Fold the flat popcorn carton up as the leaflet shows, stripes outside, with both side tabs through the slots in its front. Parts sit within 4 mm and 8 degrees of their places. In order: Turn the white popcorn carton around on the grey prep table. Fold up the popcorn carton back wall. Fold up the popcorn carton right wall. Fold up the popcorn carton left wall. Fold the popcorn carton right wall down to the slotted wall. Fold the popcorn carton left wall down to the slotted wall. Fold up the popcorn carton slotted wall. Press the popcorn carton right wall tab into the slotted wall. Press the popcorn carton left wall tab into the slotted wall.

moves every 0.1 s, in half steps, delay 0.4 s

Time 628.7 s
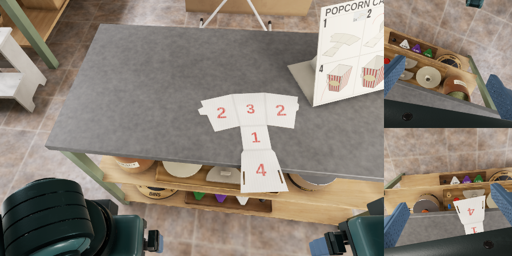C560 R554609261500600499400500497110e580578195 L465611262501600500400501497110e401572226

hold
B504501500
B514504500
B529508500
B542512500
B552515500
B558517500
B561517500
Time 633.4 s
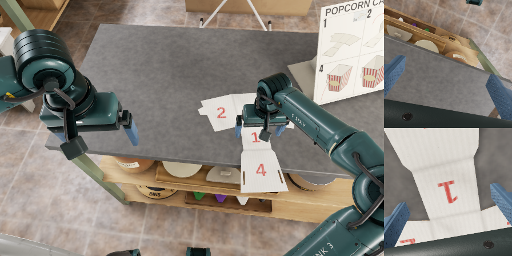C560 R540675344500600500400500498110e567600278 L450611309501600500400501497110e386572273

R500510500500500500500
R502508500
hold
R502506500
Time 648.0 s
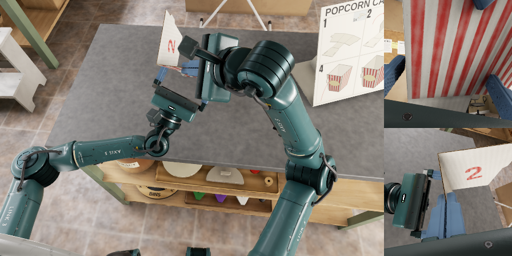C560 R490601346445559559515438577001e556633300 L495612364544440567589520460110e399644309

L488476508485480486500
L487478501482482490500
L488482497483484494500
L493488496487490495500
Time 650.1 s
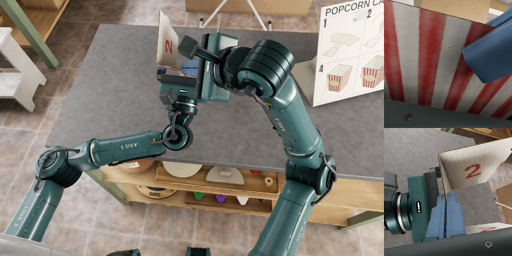C560 R490601346444560558514438577000e556633301 L492603369516455588598501483105e412642308

hold
hold
L500500500500500500497
hold
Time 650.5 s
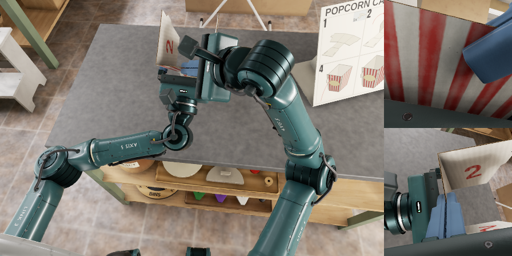C560 R490601346444560558514438577000e556633301 L492603369516454588598501482101e412642308

hold
R500500500500500500514 L500500500500500500495
hold
hold
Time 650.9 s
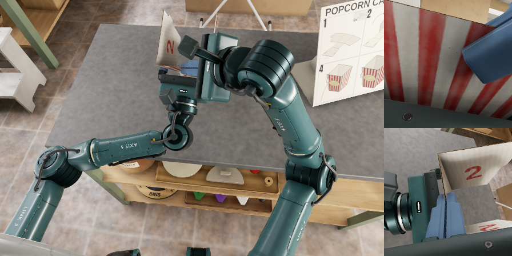C560 R490601346444560558514438577000e556633301 L492603369516454588598501483100e412642308

hold
R502496498
R506492491
R512480482500500500508e512482490
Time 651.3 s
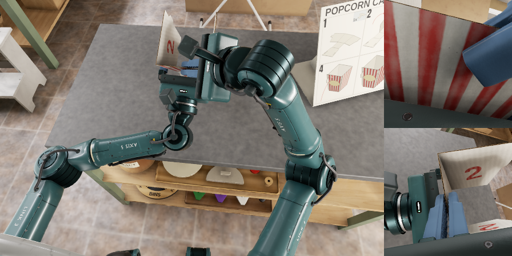C560 R490601346444560558514438577014e556633301 L492603369516455588598501483100e412642308

R521468472e525470481
R529460461e533460473
R537456455e534458469
R550466458499500504500e539474464 L500500498500506500500
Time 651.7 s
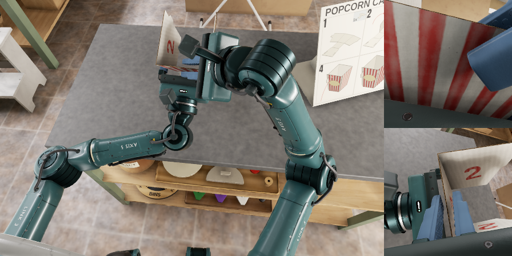C560 R490600345444560558514438577019e557631300 L492603369516455588598501483100e412642308

R564486469496498507500e543508465 L499498496500514498500
R577516485493496513497 L497496493503524497500
R582544500490496516497 L498496491503532495500
R581566512490496516500 L498496489505536495500
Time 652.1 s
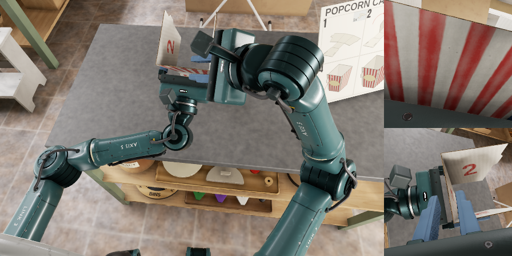C560 R497592337444560558515438577022e564624293 L492603369516454588598501482100e411642308

R576574519490496516500 L499494485505536495500
R570578524490496516497 L497494485505536495500
R566582525490496516500 L497494487505536497500
R562586526490496516500 L495494487505536497500
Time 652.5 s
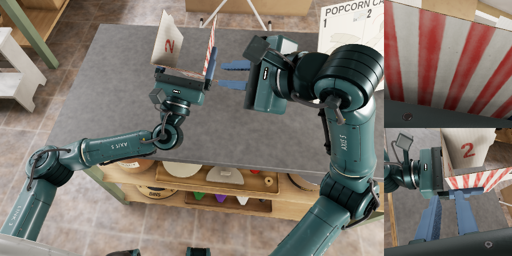C560 R513597334437556554519444581019e575635283 L492602367531452582593499464100e402643309

R557588527490496518500 L495494485505536495500
R553592530490496518495 L496494483506536493500
R546596531490496516500 L498494483505536495500
R538598531490496516500 L495492485505536495500
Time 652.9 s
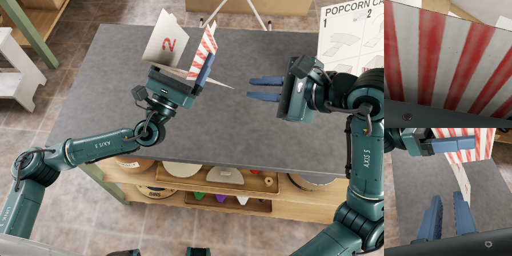C560 R527613339429552548523452585016e582647270 L491601364549449570581498442100e393645308

R526596530490496516500e487550495 L494492482505536495500e494540490
R514592530492496517497 L493496484503534495500e494528492
R499586531493496515500 L493496486503530495500e486496499
R489580528493496513500 L495498487503528497500e477468503
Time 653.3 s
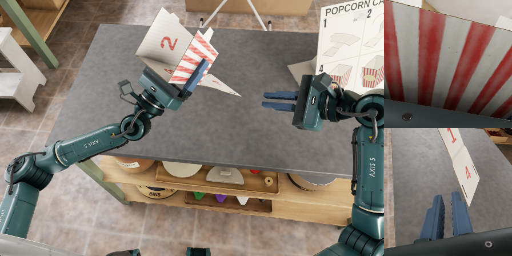C560 R538632345422545543526461588011e584656263 L491599361564444554563498423100e388652307

R468576532491496512500 L495496487505528497500e474442506
R447572533491496514500 L495496487505528497500
R425558534490496516500 L496496489502522498500
R412538534490498516497 L497498493500512498500
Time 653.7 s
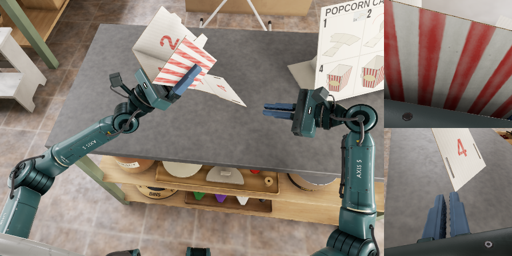C560 R540651351415538538527469591007e579666265 L489599358572441537544498410100e385652306

R422520526493498513500 L499500496500506500500
R445508518496498509500 L500500500500502500500
R471502510 L500498500
R489500504
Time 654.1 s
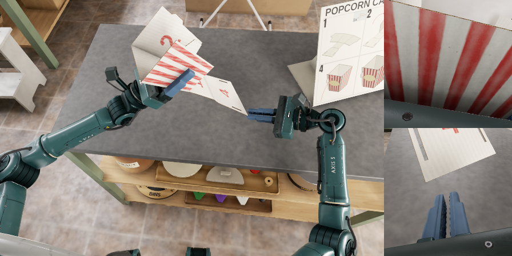C560 R528664358411530533527478594007e572674271 L488598355576439523529500404100e382643307

hold
hold
hold
hold
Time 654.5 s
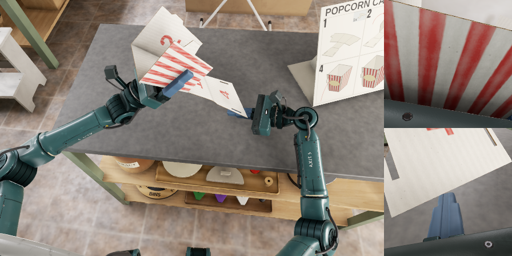C560 R518666361409526531527482595000e568677274 L488598355576439522527500404100e382642307

hold
L502504502
L501512504
L494528507499500504500
L487544505498500510500
L474564498496500518500
L465582492492500525500
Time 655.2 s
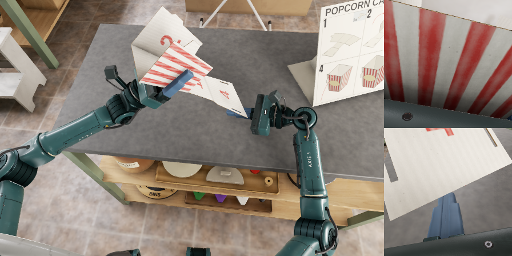C560 R518666361409526531527482595000e568677273 L488598355576439522527500404100e382643307

L469600491491500533500
L481604494492500537500
L494604499491500539500
L502604500489500541500
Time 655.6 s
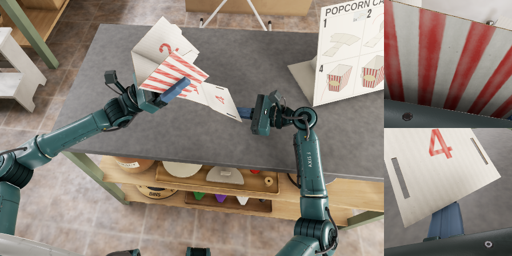C560 R518666361409526531528483595000e568677273 L485609356581447523527500404100e374643305

L510606502489500541500
L515608505489500539500
L521608507490500537500
L521602507490500535500
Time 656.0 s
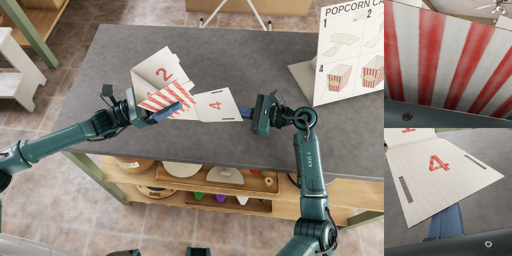C560 R518666361409526531527482595000e568677273 L481630355592471526527500404100e367639302

L518580504492500527500
L512556503494500519500
L506530501
L502510500499500504500
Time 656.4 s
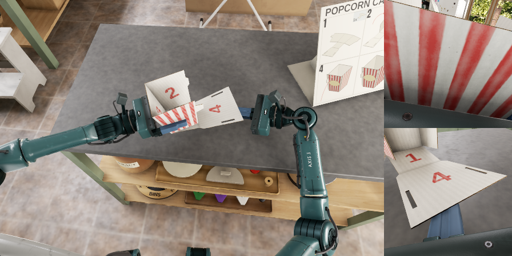C560 R518666361409526531527482595000e568677273 L485652356596498527527500404100e371634304

hold
hold
hold
L500502500
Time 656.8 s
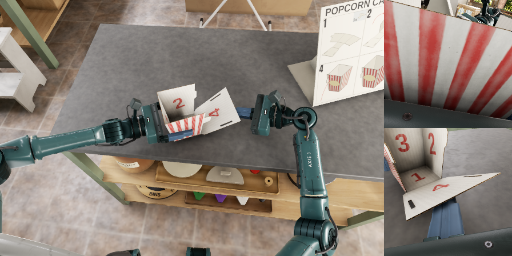C560 R518666361409526531527482595000e568677273 L487662357596510527527500404100e374632305

L500504500
L500506500
L500506500
L500508500
L500508500
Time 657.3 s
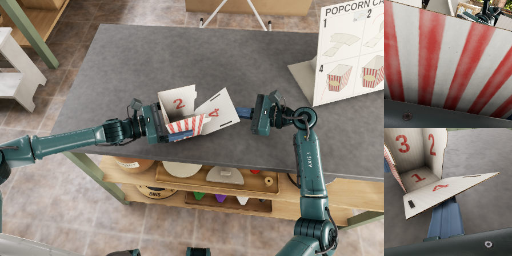C560 R518666361409526531527482595000e568677273 L487663356596510527527500404100e374632305

L500508500
L500506500
L500508500
L500510500
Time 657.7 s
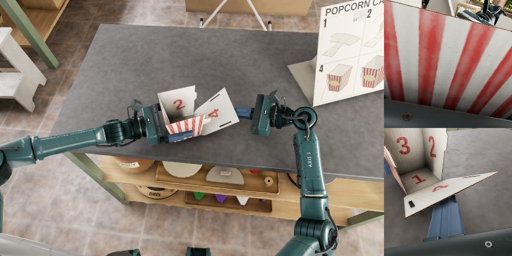C560 R518666361409526531527482595000e568677273 L487664356596510527527500404100e374633305

L500500500
hold
hold
hold
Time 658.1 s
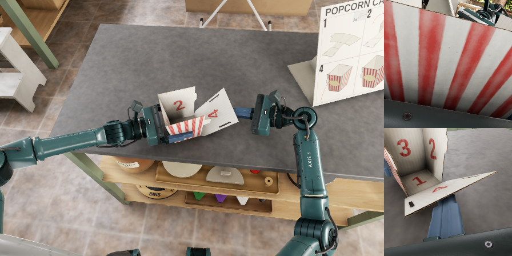C560 R518666361409526531527482595000e568677273 L487665356596510527527501404100e374634305

hold
hold
R494500499 L500502500499500504507
R488500497 L500504500498500508500
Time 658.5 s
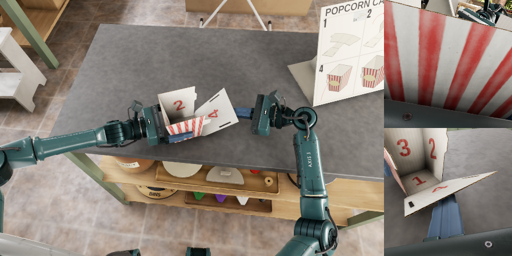C560 R518666361409526531527482595000e568677273 L487665356596510527527500404100e374634305

R479500493 L498510498496500516500
R473500492 L498514498493500521500
R465504490 L498516498490500524507
R469500491 L494516501492500525500
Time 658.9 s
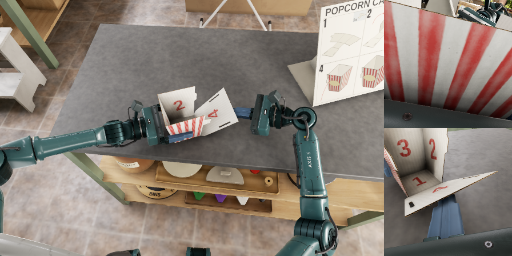C560 R517666361409526531528482594000e568677273 L487665356595513527527500404100e375632305

R470498489 L494512501496500520500
R471498491 L496506501497498514500
R477500495
R484500496 L502498500
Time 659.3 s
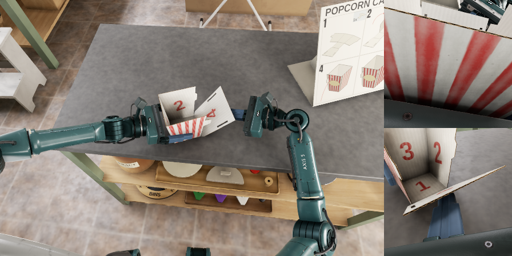C560 R511666359409526531527482595000e568678272 L486667356592529526527500404100e380619305

R493500496
R497500497
L500498502
hold
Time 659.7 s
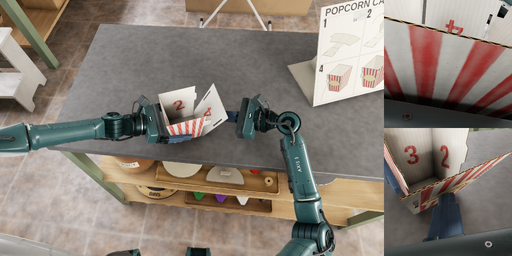C560 R506666358409526531528482595000e567679272 L486668356590534526528500404100e382614304

hold
hold
hold
R496500499
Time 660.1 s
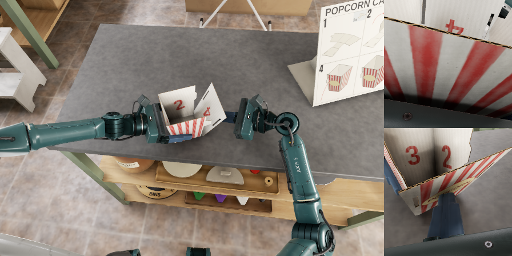C560 R506666358409526531527482595000e567679272 L486668356590534526527500404100e382614304

R492500498
R488502497
R488502497
R489500495
R487500495
R487502495
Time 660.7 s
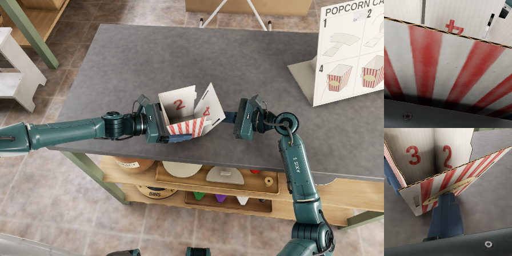C560 R505665357409526531527482595000e567679272 L486668356590534526527500404100e382614304

R488502497
R490500498
R490498498
R492500498
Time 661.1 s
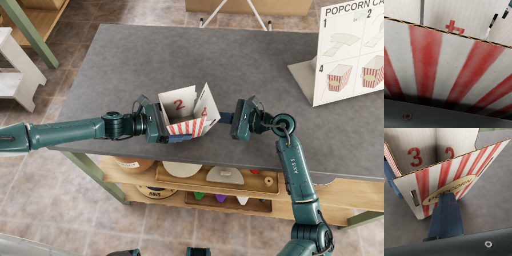C560 R502666357409526531527482595000e567680272 L486668356590534526527500404100e382614304

R492500498
R492500498
R492500498
R492502498
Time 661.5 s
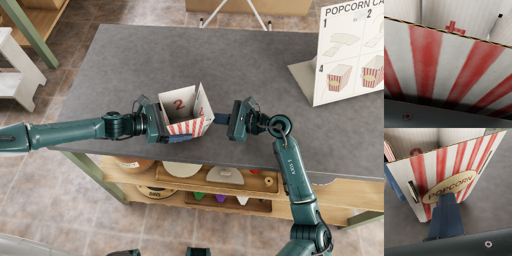C560 R500666356409526531527482595000e567680272 L486668356590534526527500404100e382614304

R490502498
R490500498
R493500496
R491500496
